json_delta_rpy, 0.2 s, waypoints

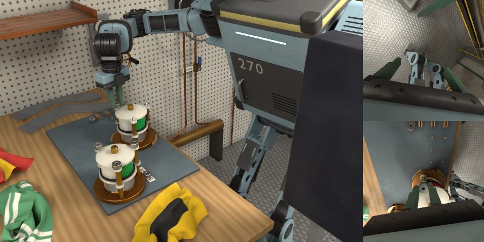R 420 -380 948, 0 0 -100, -99 -11 0, 24. L 153 221 708, 8 -29 -95, 37 -88 30, 110. Base. Camera 976 542 1487, -59 -63 -51, -72 69 -3

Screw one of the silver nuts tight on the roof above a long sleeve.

{"right": {"position": {"x": -0.2, "y": -0.1, "z": 0.1}, "rotation": {"roll": 0.0, "pitch": 0.0, "yaw": -26.8}, "grip": 0.17}, "left": {"position": {"x": 0.2, "y": -0.1, "z": 0.1}}, "base": {"forward": -0.2, "left": -0.1, "turn_left": 0.0}}
